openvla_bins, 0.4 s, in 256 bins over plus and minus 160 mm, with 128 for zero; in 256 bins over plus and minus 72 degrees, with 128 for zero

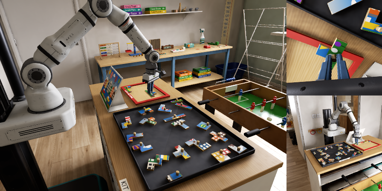R 43 -28 1121, -3 88 48, -61 36 -70, 10. Base. Camera 536, -5 -90 -42

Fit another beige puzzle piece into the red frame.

66 115 181 128 125 127 1 128 128 128
